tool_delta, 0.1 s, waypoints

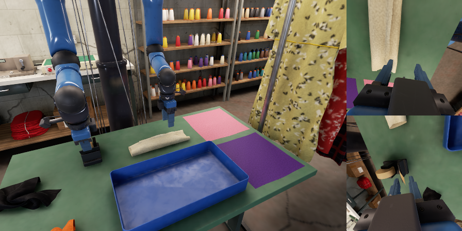R -313 416 543, -16 92 35, 38 38 -84, 26. L -30 482 805, 0 100 0, -42 0 91, 60. Base. Camera 548, 0 49 87, 100 1 0

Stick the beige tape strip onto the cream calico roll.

R502499505502501500498 L500500501 B500500500
